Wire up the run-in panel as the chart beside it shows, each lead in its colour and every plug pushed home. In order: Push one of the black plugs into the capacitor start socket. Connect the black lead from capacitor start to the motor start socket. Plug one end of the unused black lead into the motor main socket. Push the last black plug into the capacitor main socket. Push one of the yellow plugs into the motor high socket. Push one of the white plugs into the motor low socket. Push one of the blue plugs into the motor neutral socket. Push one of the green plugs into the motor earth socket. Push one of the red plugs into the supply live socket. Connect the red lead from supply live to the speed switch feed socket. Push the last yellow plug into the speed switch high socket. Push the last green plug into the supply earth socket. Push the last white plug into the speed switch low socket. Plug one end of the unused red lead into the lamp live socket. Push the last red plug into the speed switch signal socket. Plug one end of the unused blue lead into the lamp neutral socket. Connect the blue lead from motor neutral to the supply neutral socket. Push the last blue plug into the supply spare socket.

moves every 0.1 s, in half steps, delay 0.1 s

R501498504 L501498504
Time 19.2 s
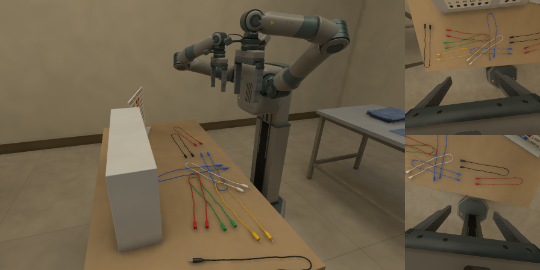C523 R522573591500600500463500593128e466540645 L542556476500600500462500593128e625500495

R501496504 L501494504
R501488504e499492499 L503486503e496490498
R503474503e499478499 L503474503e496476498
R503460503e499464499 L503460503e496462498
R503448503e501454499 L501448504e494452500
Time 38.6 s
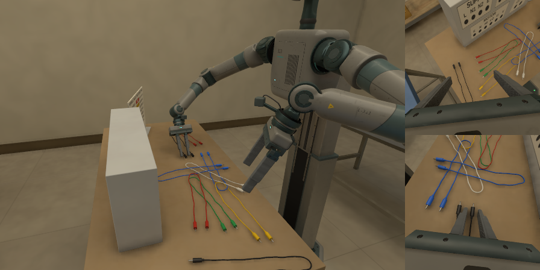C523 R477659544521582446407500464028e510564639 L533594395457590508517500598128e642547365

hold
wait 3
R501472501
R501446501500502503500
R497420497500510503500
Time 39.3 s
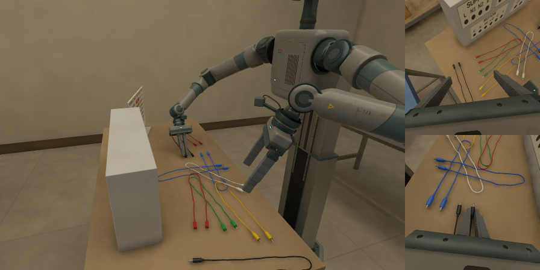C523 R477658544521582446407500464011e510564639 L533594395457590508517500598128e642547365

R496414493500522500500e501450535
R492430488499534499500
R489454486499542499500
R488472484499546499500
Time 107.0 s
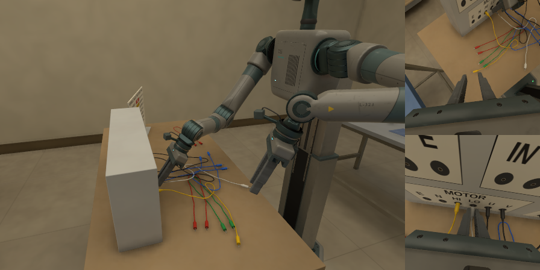C523 R453644455446582482468499595012e527599543 L538602392466594507520499598034e640525361

R479498495499500501500
R484498498
R494498500
R500498503
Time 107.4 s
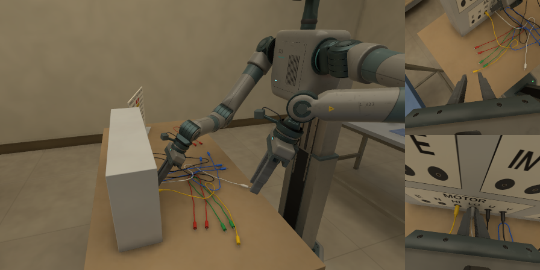C523 R452644455447583483468499595012e526597542 L538602392466594507520499598034e640525361

hold
R501496504
hold
hold
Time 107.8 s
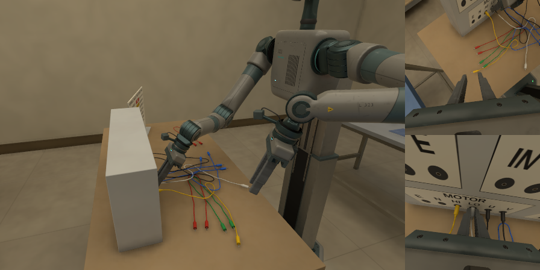C523 R452644455446582482468499595012e527598542 L538602392466594507520499598034e640525361

hold
R500496503500500500514
hold
hold
hold
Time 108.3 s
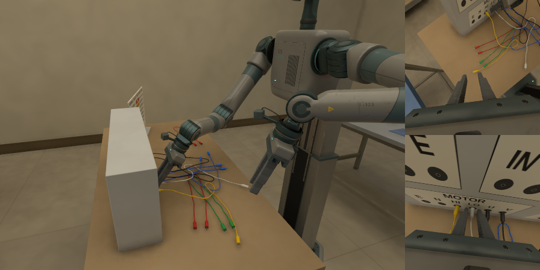C523 R452644455446582482468499595026e526598543 L538602392466594507520499598034e640525361

R506496503
R522480509499500501500
R546462517
R579446527e520528530
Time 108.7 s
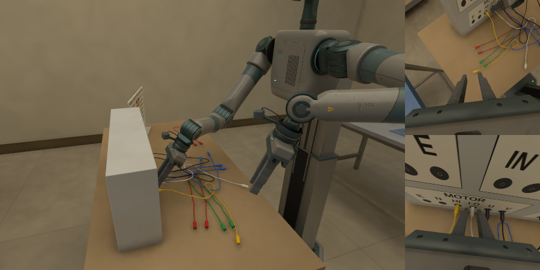C523 R453642455446582482468500595026e527598543 L538602392466594507520499598034e640525361

R604438537e529534536
R618440545500494500500
R619446550500484500500
R596462546501470499500
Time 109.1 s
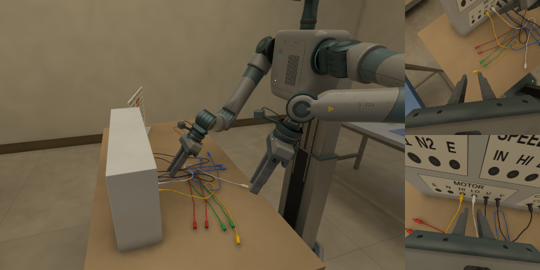C523 R470633460446582480466500594026e531604549 L538602392466594507520499598034e641525361

R571480540501460499508
R546494534501454499500
R535502531500450500500
R528504529500448500500
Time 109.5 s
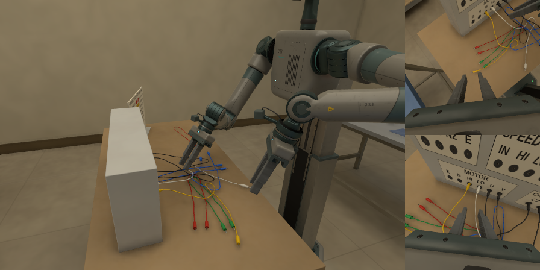C523 R481630466451582470447500585034e533609561 L538602392466594507520499598034e640525361

R528504529500448500500e468490585
R528504529499448499500
R528504529499448499500
R528504529499448499500
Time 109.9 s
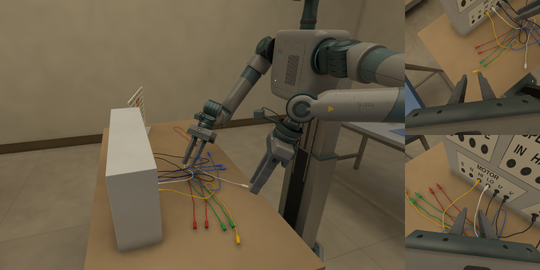C523 R485631471462582457425500566034e529608575 L538602392466594507520499598034e640525361

R528504529500448500500
R526504530500448500500
R527504532500448500500
R527504532499448499500
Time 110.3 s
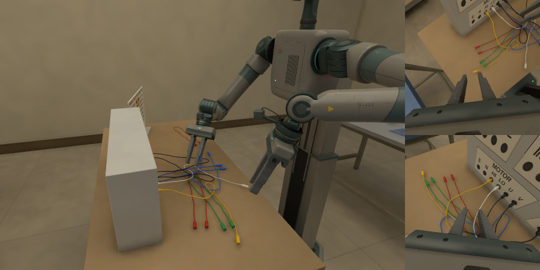C523 R489632475476582448409500541034e524605587 L538602392466594507520499598034e640525361

R529504533499448499500
R529504533499448499500
R529504533500448500500
R529504533500448500500
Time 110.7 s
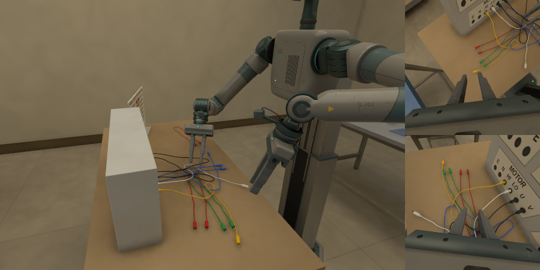C523 R495633481495582443400500509034e519598599 L538602392466594507520499598034e641524361

R527504535500448500500
R529504536499448499500
R529504536499448499500
R527504537499450499500
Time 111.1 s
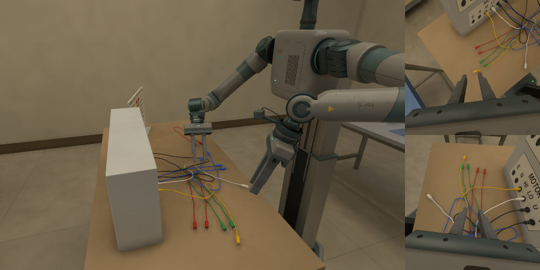C523 R498634485509582443401500483034e515594604 L538602392466594507520499598034e641524361

R529504536500450500500
R527504537500448500500
R527504537500448500500
R527504537500448500500
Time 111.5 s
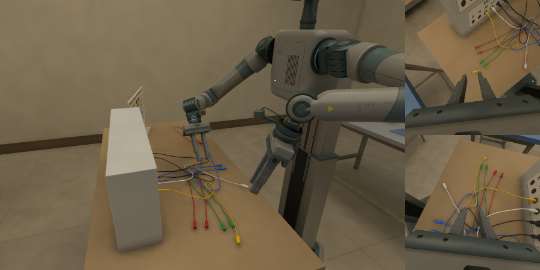C523 R503635491525582448410500456034e512590606 L538602392466594507520499598034e641524361

R529504539501448499500
R527504540500448500500
R526504542500448500500
R527506540500448500500
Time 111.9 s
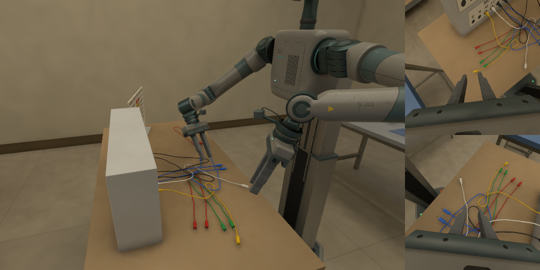C523 R507636497539582458427500432034e509586606 L538602392466594507520499598034e641524361

R526504542501448499500
R524504540501448499500
R526504542500448500500
R523504542500448500500
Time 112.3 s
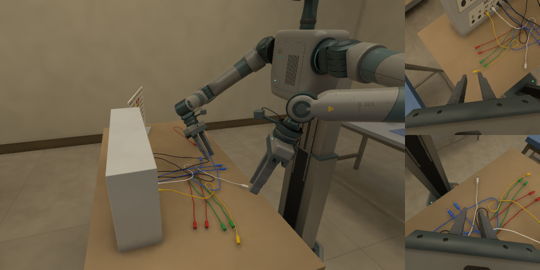C523 R511637503550582471450500414034e506584603 L538602392466594507520499598034e641524361

R524504543500450500500
R523506544500450500500
R522504543500448500500
R522504543500448500500
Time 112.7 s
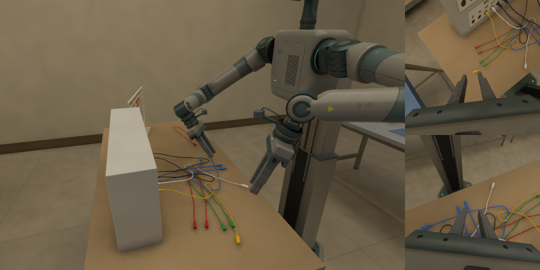C523 R515638510556582486476500403034e504582600 L538602392466594507520499598034e641524361

R522504543501448499500
R522508543501448499500
R523514542500450500500
R529528536500462500500
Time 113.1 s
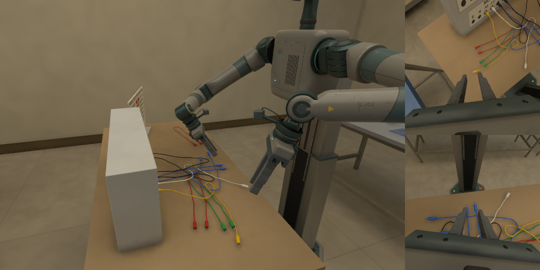C523 R518639517558582505509500400034e502581596 L538602392466594507520499598034e641524361

R532538528500476500500
R525532518
R515518510
R507506504
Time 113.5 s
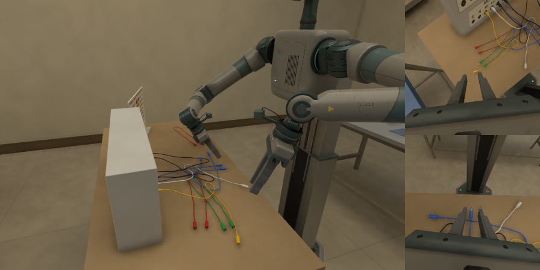C523 R522644520557581511519500402034e503582595 L538602392466594507520499598034e641524361

hold
hold
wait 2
R503518503500498500496
R504540502500494500500
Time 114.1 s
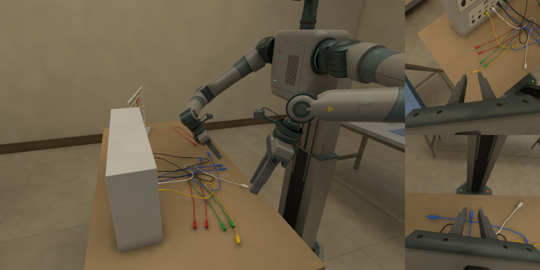C523 R523645520557582511519500402034e503583595 L538602392466594507520499598034e641524361

R506560503500494500500
R506566503500494500500
R504560504
R503546503499498501500
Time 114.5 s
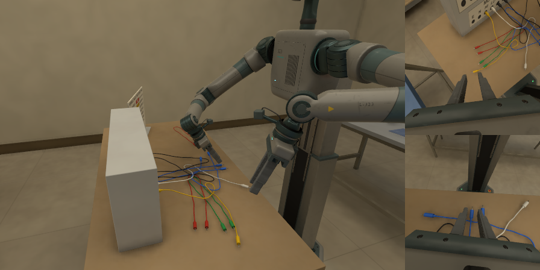C523 R523653520557581513522500403030e505586593 L538602392466594507520499598034e641524361

R501528501
hold
hold
R500500503500500500470
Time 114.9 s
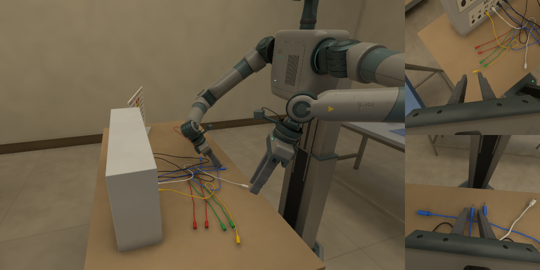C523 R523659520557581514523500403030e507588592 L538602392466594507520499598034e641524361

hold
hold
hold
hold
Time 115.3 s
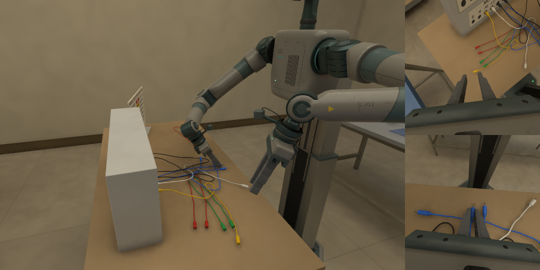C523 R523659520557581514523500403011e507588592 L538602392466594507520499598034e641524361

hold
R503500503499500501514
R503500503499500501513
hold
R503500503500500500500
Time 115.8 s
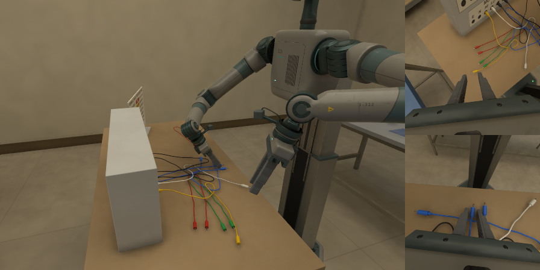C523 R523659520556582513523500403024e507588592 L538602392466594507520499598034e641524361

R503488503500500500506
R500464503
R494444500
R487434498
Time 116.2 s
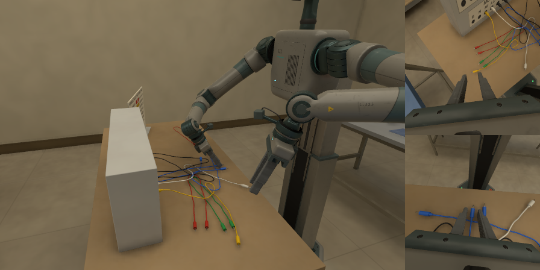C523 R523656520556582513523500403030e506587593 L538602392466594507520499598034e641524361

R487444498
hold
hold
R500494503
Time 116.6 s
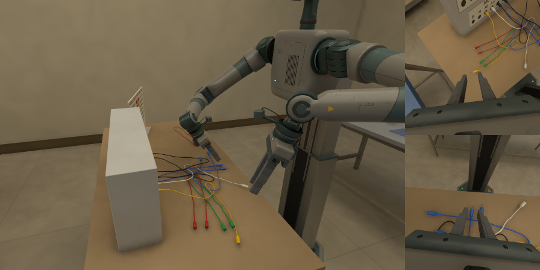C523 R521648520556582513523500403030e504584593 L538602392466594507520499598034e641524361

hold
hold
R507514504
R513530505
R517546506
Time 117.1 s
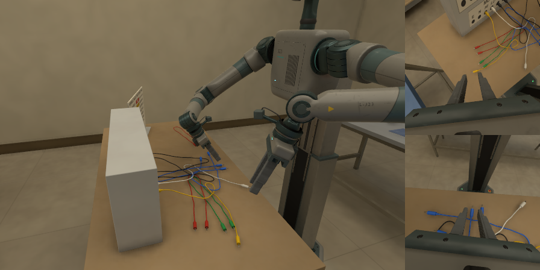C523 R521648520556582513523500403030e504584593 L538602392466594507520499598034e641524361

R515550505
R511546503
R506536503
R503522503
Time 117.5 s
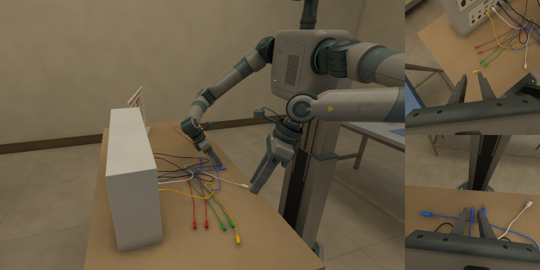C523 R524656520556581514523500403030e506587593 L538602392466594507520499598034e641524361

hold
hold
R501500501500502500470
hold
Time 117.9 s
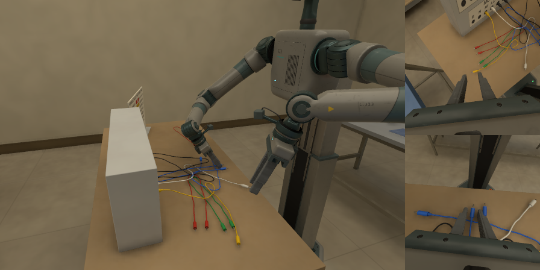C523 R524659520556581514523500403030e507588592 L538602392466594507520499598034e641524361

hold
hold
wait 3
R501472504
R501444501499502501500
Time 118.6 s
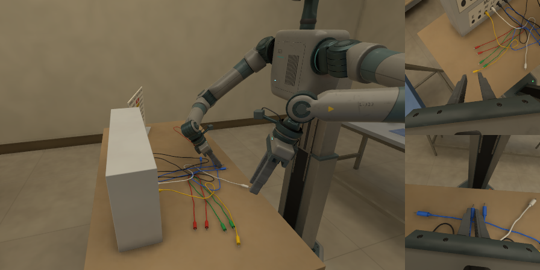C523 R524659520557581513523500403011e507588592 L538602392466594507520499598034e641524361

R497420489499512501500
R496418476500526500500
R494436464501538499500
R491460456500546497500
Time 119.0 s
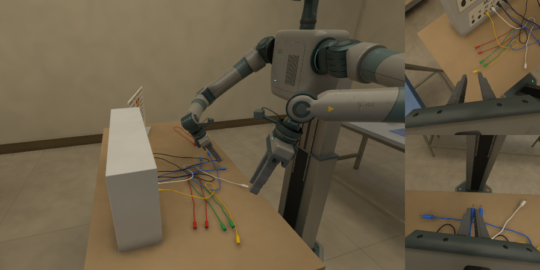C523 R523649518556582509517500401011e505585595 L538602392466594507520499598034e641524361

R490480452499550499500
R489488450499550499500
R489490450500550500500
R489490450500552500500
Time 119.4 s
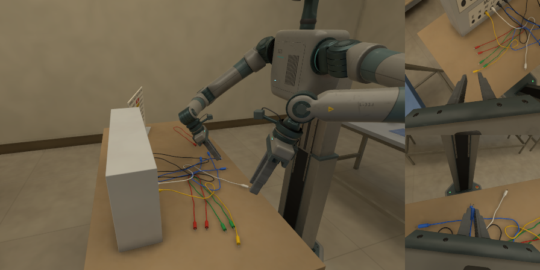C523 R522644511558582494490500400011e506586597 L538602392466594507520499598034e641524361

R486490450500552500500
R484490449499552501500
R484492452499552501500
R484492452499552501500
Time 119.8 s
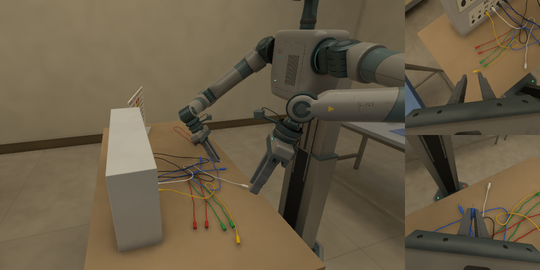C523 R519643502554582479462501407011e508588598 L538602392466594507520499598034e641524361

R484490452499552499500
R484490452499552499500
R483490450499552501500
R481490451499550501500
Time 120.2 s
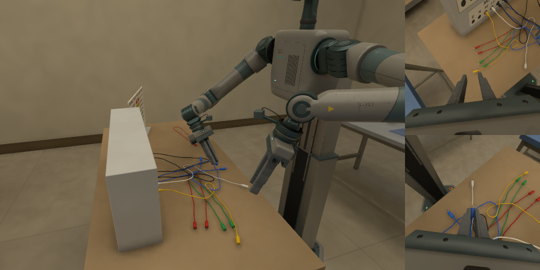C523 R516641494545582464437501422011e511591600 L538602392466594507520499598034e641524361

R483490453499550501500
R481490454500552500500
R483490453500552500500
R481490454500552500500
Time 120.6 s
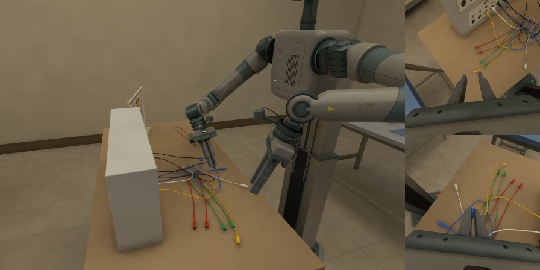C523 R513640486533582453418500443011e514594599 L538602392466594507520499598034e641524361

R480490456499552501500
R480490456499552501500
R480490456499552501500
R480490456499550501500
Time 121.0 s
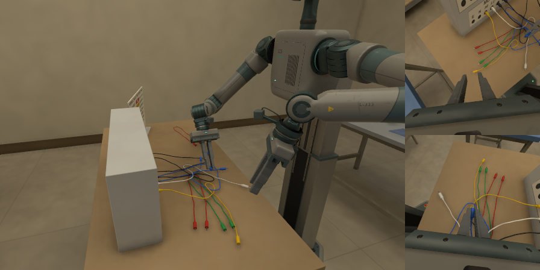C523 R510639478518582445405500470011e518598597 L538602392466594507520499598034e641524361

R481490457499550501500
R480490458499552501500
R480490458500552500500
R481490460500552500500
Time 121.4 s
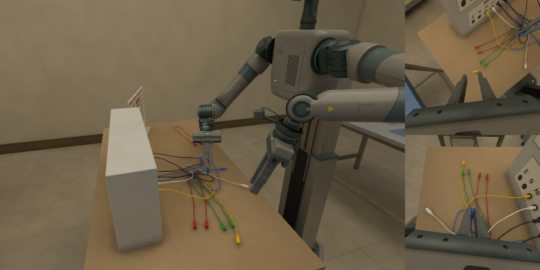C523 R507638470501582442400500498011e522603590 L538602392466594507520499598034e640524361

R480490461500552500500
R480490461499552501500
R480490461499552501500
R480490461499552501500
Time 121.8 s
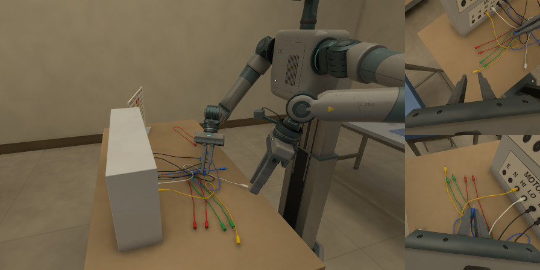C523 R503636463483582445405500530011e530609578 L538602392466594507520499598034e640525361

R481490463500552500500
R481490463501552501500
R483488464501552501500
R483490464501552501500
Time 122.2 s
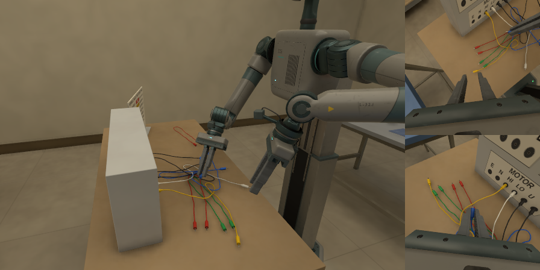C523 R499635457470582451415500553011e535611568 L538602392466594507520499598034e640525361

R484488466499552501500
R484490466499552501500
R484490466499552501500
R483490464500552500500e524478406
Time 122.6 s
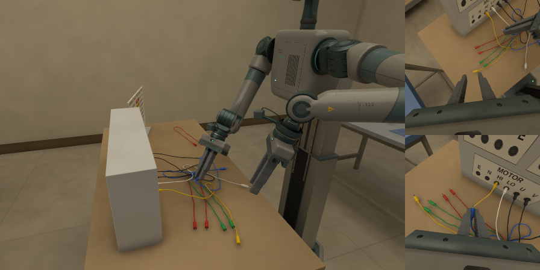C523 R496634451457582462434500576011e542611553 L538602392466594507520499598034e640525361

R470498460500550500500e495462411
R452508458501546501500e462446420
R426526457500534500500e444438435
R406538459499522501500e443440446
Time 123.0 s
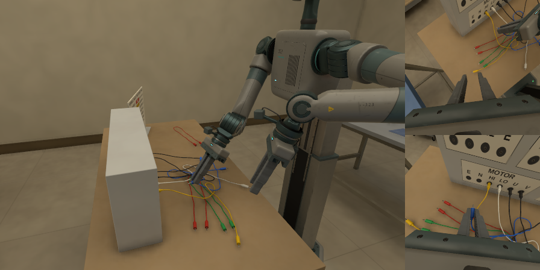C523 R492634444448582476459500591011e543606539 L538602392466594507520499598034e640525361

R395544462
R396544466
R410530472
R427516478
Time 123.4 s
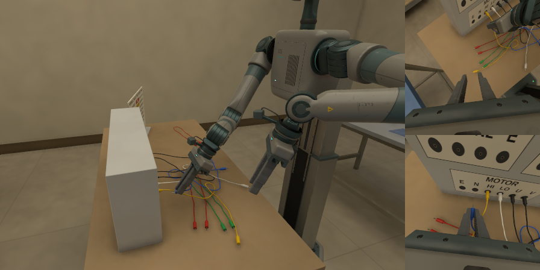C523 R473642436445582482468499595011e534595529 L538602392466594507520499598034e640525361

R454506486
hold
hold
R499496501500500500500
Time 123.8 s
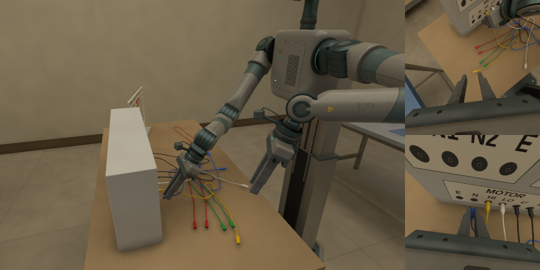C523 R466644434445582482468500595011e532592527 L538602392466594507520499598034e640525361

hold
hold
hold
hold
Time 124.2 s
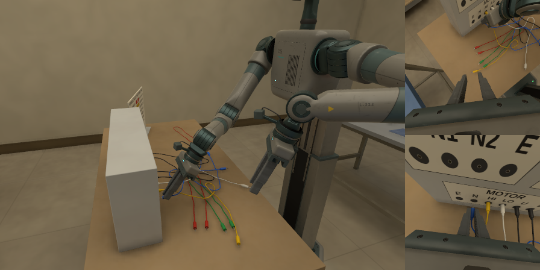C523 R466644434445582482468500595011e531592527 L538602392466594507520499598034e640525361

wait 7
R496498501
R492498500
R487496498
R484496498
R484498498
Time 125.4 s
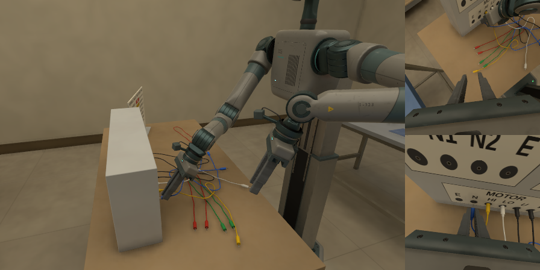C523 R464644433445582482468500595011e531591526 L538602392466594507520499598034e640525361

R486498497
hold
R496496501
hold
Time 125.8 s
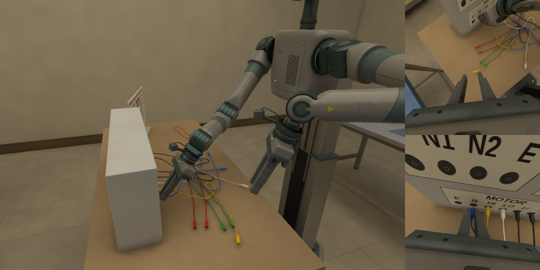C523 R462644433445582482468500595011e530589525 L538602392466594507520499598034e640525361

hold
R492496500
R483498497
R479498495
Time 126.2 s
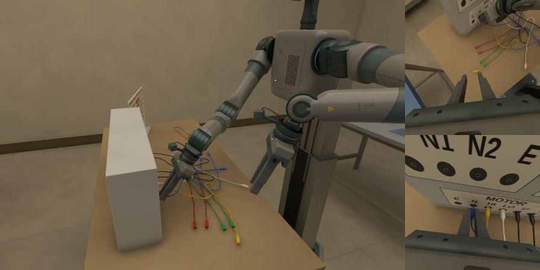C523 R461644432446582482468500595011e530589524 L538602392466594507520499598034e640525361

R478498494
hold
hold
R496496501
